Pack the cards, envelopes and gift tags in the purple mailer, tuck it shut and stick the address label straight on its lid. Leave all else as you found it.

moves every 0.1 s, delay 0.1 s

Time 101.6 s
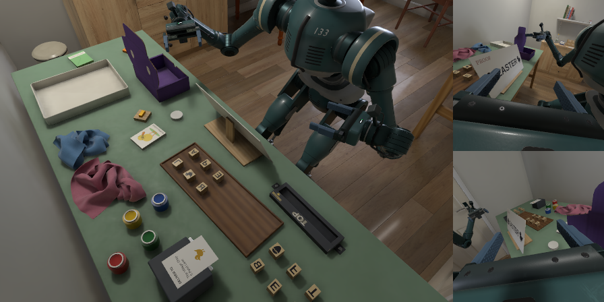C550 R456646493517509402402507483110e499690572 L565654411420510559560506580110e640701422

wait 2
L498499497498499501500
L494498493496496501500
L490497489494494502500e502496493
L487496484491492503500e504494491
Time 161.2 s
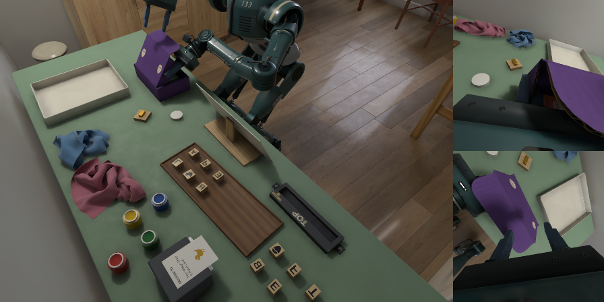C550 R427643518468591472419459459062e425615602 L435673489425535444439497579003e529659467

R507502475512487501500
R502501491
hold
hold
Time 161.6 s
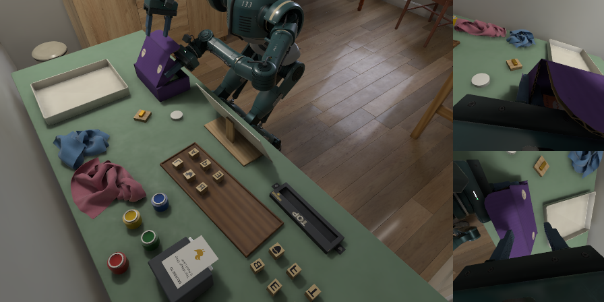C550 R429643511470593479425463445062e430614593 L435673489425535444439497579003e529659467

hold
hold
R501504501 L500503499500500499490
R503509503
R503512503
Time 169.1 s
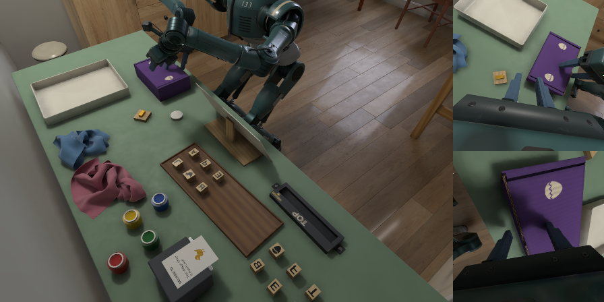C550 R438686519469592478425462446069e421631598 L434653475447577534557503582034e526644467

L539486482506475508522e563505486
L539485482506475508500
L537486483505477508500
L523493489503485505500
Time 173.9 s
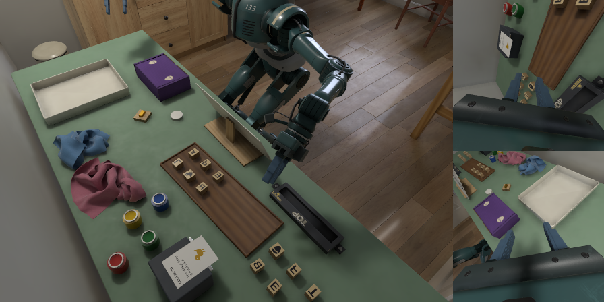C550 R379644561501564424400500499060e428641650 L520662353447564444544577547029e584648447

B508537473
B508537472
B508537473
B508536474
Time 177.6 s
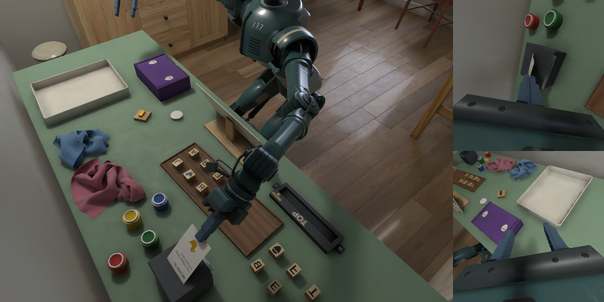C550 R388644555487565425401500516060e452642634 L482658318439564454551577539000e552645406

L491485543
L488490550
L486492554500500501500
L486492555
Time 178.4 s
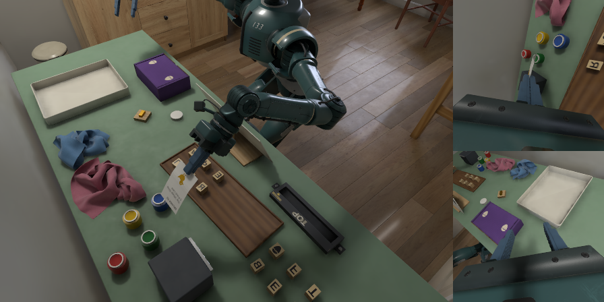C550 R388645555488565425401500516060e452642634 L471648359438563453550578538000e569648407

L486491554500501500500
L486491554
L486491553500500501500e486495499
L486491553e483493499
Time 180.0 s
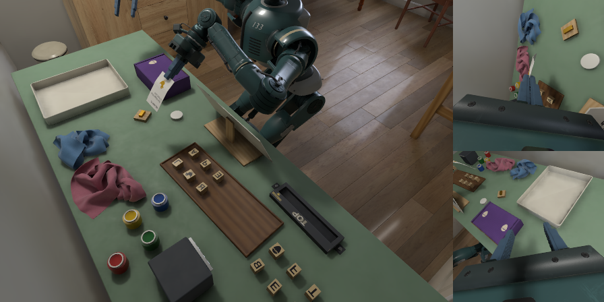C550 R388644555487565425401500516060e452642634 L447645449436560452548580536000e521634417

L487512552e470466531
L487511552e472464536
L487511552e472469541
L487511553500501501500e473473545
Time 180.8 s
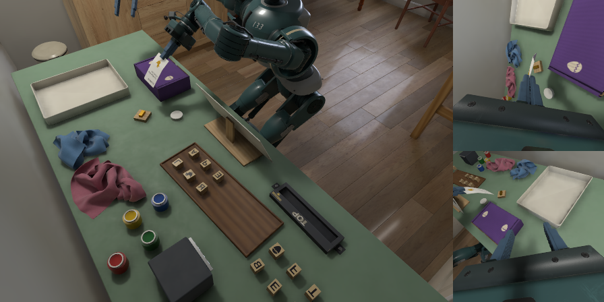C550 R388644555487565425401500516060e452642634 L436654490435559452547581535000e499614447

L487512553e479504551
L488511550
L493507532
hold
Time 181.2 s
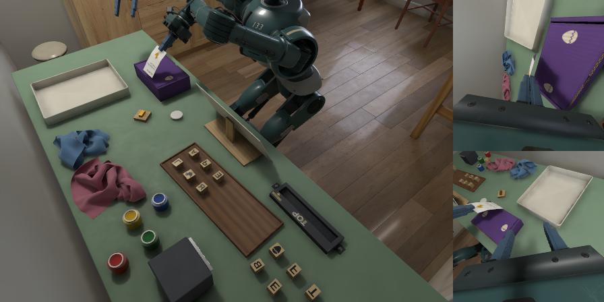C550 R388645555488565425401500516060e452642634 L430659512435558451546582534000e490615469

hold
hold
R506507488500492500489 L498510501500502500500
R513514475501484500478 L499520503
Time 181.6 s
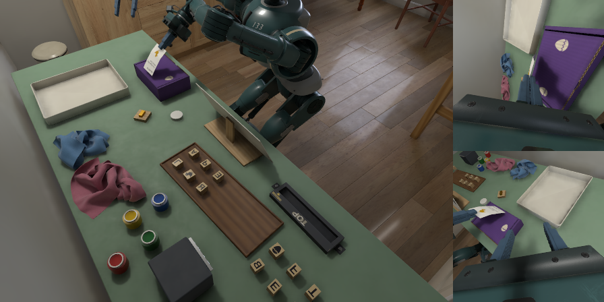C550 R389645555488564425401500516058e451642633 L430660515434558451546582534000e489616471

R515518468501480500500 L503523504
R515517470500479500482 L507520506500501500500
R516517470500479500500 L509518507
R516518470501480500487 L509518506
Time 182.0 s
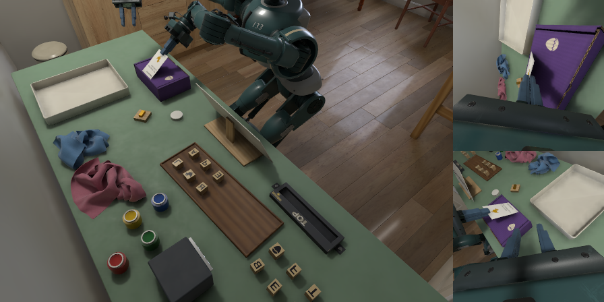C550 R394651544507565425400500490029e447644625 L431668517433558453547582533000e487619472

R515517470501480500500 L507516504
R515517471501480500482 L506515503
R515517471501480500500 L505515503
R515518472501481500500 L504513503
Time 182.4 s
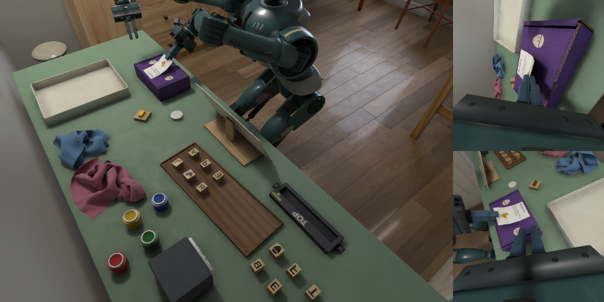C550 R402659530531566432409500458003e441647609 L434676519433558453547582533000e485622475

R515519474500485500500 L502508502
R514521477500490500500
R514523479500495500500
R514525480
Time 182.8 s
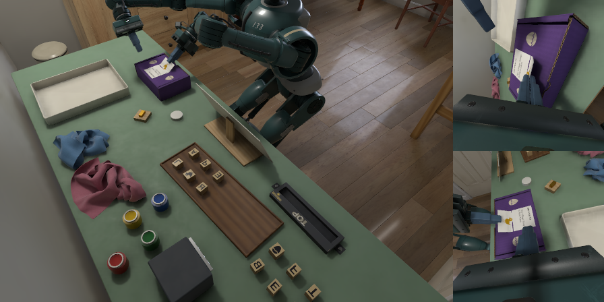C550 R407666520543567439419500442000e439649600 L435678520433557453547582533000e485623475

R513523483
R510520486
R507517490
R505513494
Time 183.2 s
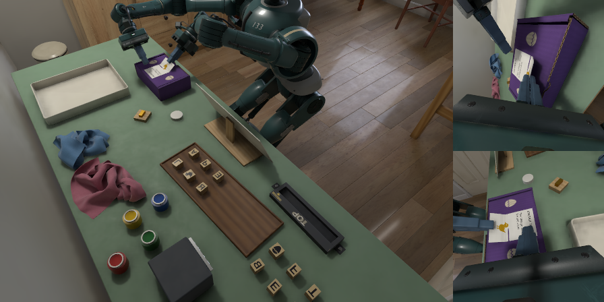C550 R413676513544567440420500441000e439655599 L435678520433557453547582533000e485623475

R503507497e500500501
hold
hold
hold
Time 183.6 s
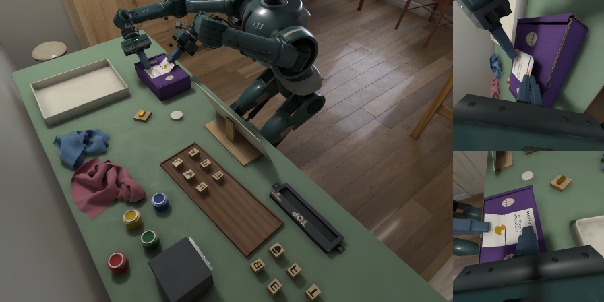C550 R414679511544567440419500441000e439655599 L435678520433558453547582534000e485623475

hold
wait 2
R500500501
hold
hold
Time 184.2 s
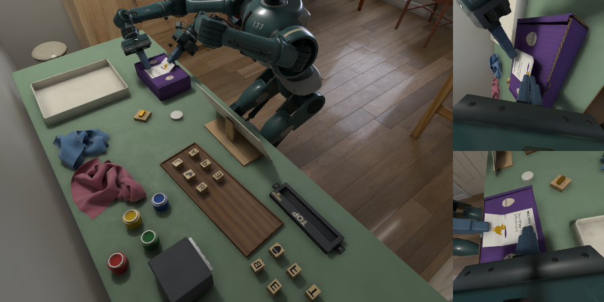C550 R414679512544567440419500441000e439655600 L435678520433558453547582533000e485623475

hold
hold
R500502500
R500504500
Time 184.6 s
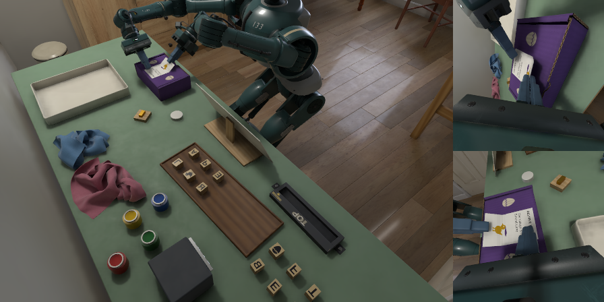C550 R414680512544567440419500441000e439656600 L435678520433558453547582533000e485623475

R500504500
R500504500
R500505500
hold
hold
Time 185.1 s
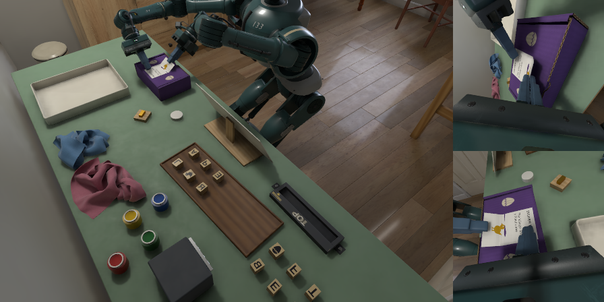C550 R414680511544566440419499441000e439656600 L435678520433558453547582533000e485623475

L500500500500500500514
hold
hold
L500500500
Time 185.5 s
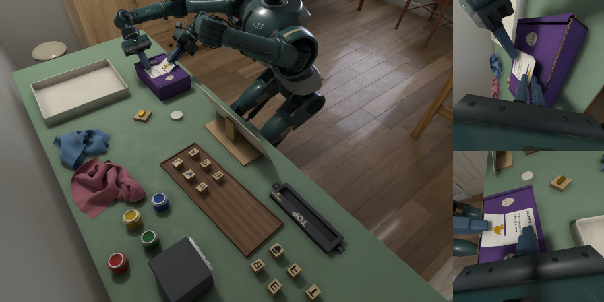C550 R414680511544566440419499441000e439656600 L435679520433558453547582534011e485623475

hold
hold
L505500504
L511500508
L513500510
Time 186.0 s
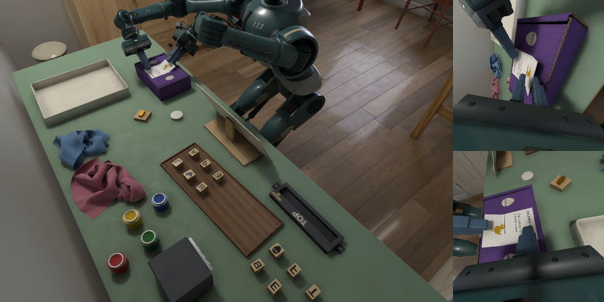C550 R414680511544566440419499441000e439656600 L435679520433558453547582533014e485623476

L513499509
L512494509e503492510
L511490508e507483511
L507492505e506485508
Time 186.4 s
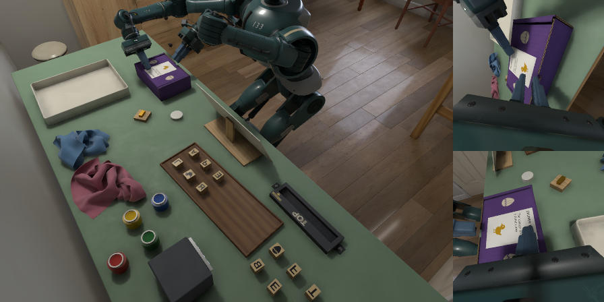C550 R414680511544566440419499441000e439656600 L441678524433558453547582533014e485622479

hold
hold
hold
hold
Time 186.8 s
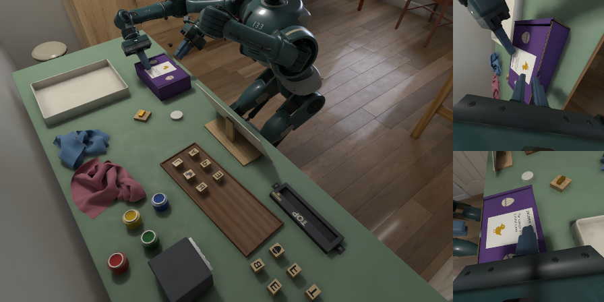C550 R414680511544566440419499441000e439656600 L443675526433558453547582533014e486618481

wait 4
L484498487500499500486
L469497474500498500500
L463500468500497500500
L467504472
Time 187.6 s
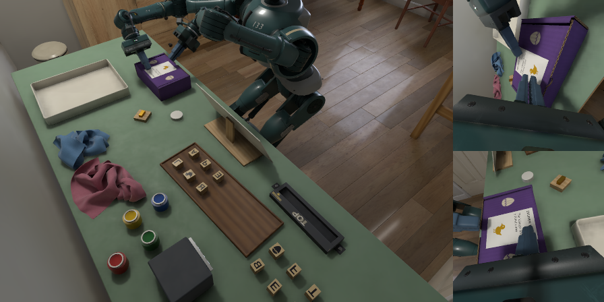C550 R414680511544566440419499441000e439656600 L435675518434557452546582534000e487618477

L472508478
L477511483
L486513490
L494512495
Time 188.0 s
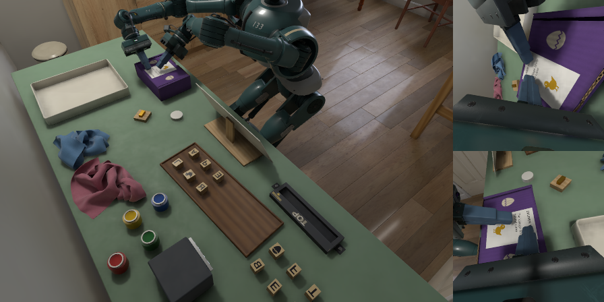C550 R414680511544566440419499441000e439656600 L424679509435558451546582535000e486622471

L498507499
hold
hold
hold
L499502500
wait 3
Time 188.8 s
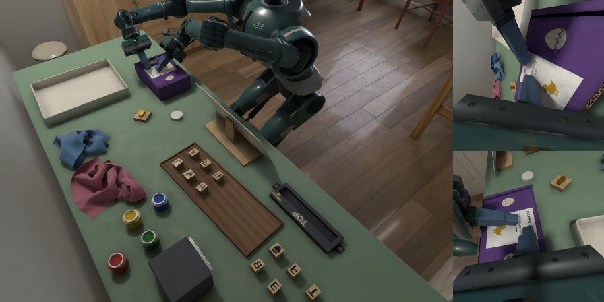C550 R414680511544566440419499441000e439656600 L423680509434557451545582535000e486623471

hold
L500502501
L504502504
L509502507
L512502509
L513502510
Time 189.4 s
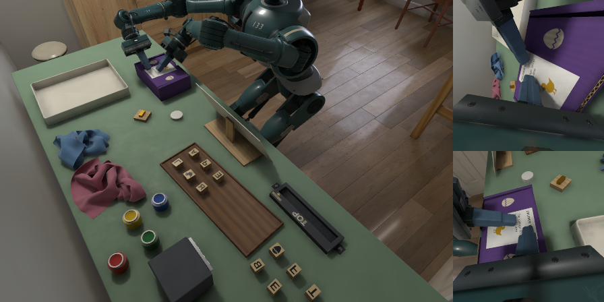C550 R414680511544566440419500441000e439656600 L425681510434557451545582535000e485622472

L512502510
L512502510
L512502509
L513502510
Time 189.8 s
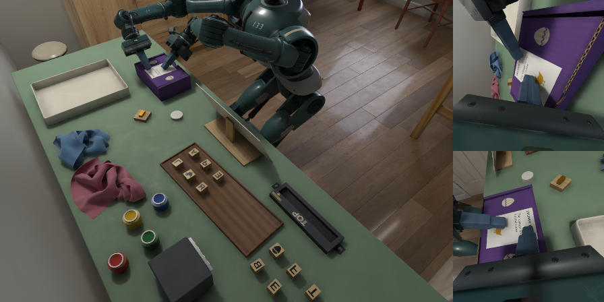C550 R414680511544566440419500441000e439656600 L429681514434557451545582535000e485622474

L513502510
L512501510
L512501509
L511502508
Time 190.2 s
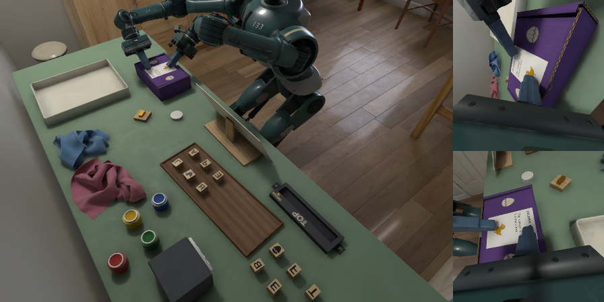C550 R414680511544566440419500441000e439656600 L435681518434557451545582535000e485622477

L507501505
hold
L501501501
hold
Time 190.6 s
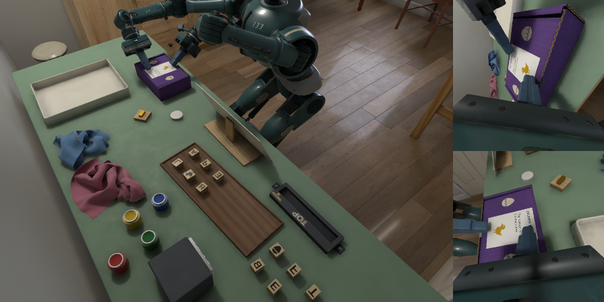C550 R414680511544566440419500441000e439656600 L437681520434557451545582535000e485622478

R499503501 L501497500
R497491505 L504479501
R493477510 L509458501500499499532e513473496
R486465519 L518448501501499498500e521460496
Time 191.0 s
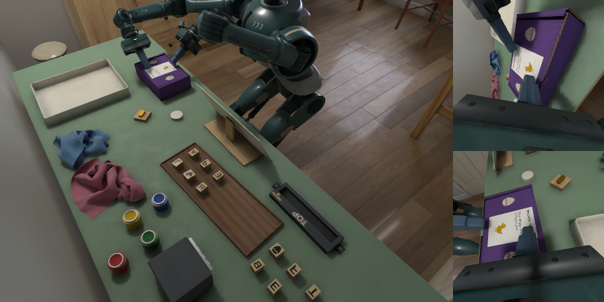C550 R413678513544567440419500441000e439656600 L439676520435558451546582535000e486620478

R480464529 L525448501501500498540e528453497
R477466534501502500500 L528451499502500497540e533453497
R478469534501505500514 L528455499502499497540e532460496
R481473532500511500500 L518472499501499498534e520477497
